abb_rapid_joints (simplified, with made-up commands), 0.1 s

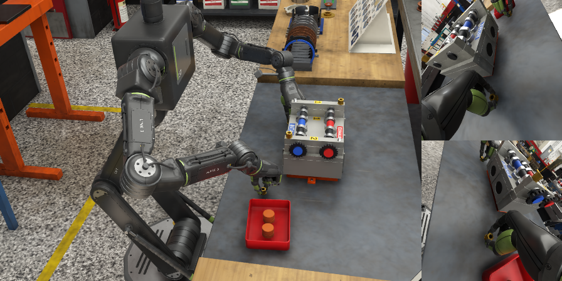R joints 30 65 -56 116 68 -43 -13, 382 -210 19, 0 0 -100, 57 82 0, 3, tips 15 34 124, 17 60 125, 6 44 71, -10 40 63, -21 40 56. L joints 20 47 -32 107 67 -64 -29, 422 191 20, 0 0 -100, -49 87 0, 3, tips 11 -33 123, 16 -58 125, 7 -44 69, -10 -40 62, -21 -40 56. Torso joints 462. Base. Camera 560 -1371 1026, -23 79 -57, 97 22 -7
T_ROB_R: MoveAbsJ [30.1,65.1,-56.5,116.1,67.8,-43.4,-12.7], v10, fine, tool0;
T_ROB_R: g_MoveTo 2.5;
T_ROB_R: Set_thumb [15.1,34.2,123.5];
T_ROB_R: Set_index [17.1,59.5,124.9];
T_ROB_R: Set_middle [6.2,43.8,70.9];
T_ROB_R: Set_ring [-9.9,40.2,62.7];
T_ROB_R: Set_little [-20.9,40.0,56.4];
T_ROB_L: MoveAbsJ [19.5,46.5,-31.7,107.1,66.9,-63.6,-29.5], v10, fine, tool0;
T_ROB_L: g_MoveTo 3.4;
T_ROB_L: Set_thumb [10.8,-32.6,123.3];
T_ROB_L: Set_index [15.7,-58.1,124.8];
T_ROB_L: Set_middle [6.7,-43.9,69.4];
T_ROB_L: Set_ring [-9.9,-40.2,61.8];
T_ROB_L: Set_little [-20.9,-39.7,56.0];
Set_torso [462.5];
Set_base [0.0,0.0,0.0];

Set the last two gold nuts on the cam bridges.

T_ROB_R: MoveAbsJ [33.3,66.7,-54.9,118.7,72.1,-47.2,-13.6], v150, fine, tool0;
T_ROB_R: g_MoveTo 0.0;
T_ROB_R: Set_thumb [17.1,53.2,116.5];
T_ROB_R: Set_index [19.1,41.5,116.9];
T_ROB_R: Set_middle [6.2,43.9,68.6];
T_ROB_R: Set_ring [-9.9,40.2,60.3];
T_ROB_R: Set_little [-20.5,40.3,55.1];
T_ROB_L: MoveAbsJ [20.8,47.9,-29.9,112.3,64.8,-66.4,-20.4], v300, fine, tool0;
T_ROB_L: g_MoveTo 0.0;
T_ROB_L: Set_thumb [20.8,-43.6,120.3];
T_ROB_L: Set_index [17.7,-48.1,121.8];
T_ROB_L: Set_middle [6.7,-43.9,66.4];
T_ROB_L: Set_ring [-9.9,-40.1,59.7];
T_ROB_L: Set_little [-21.0,-39.7,54.5];
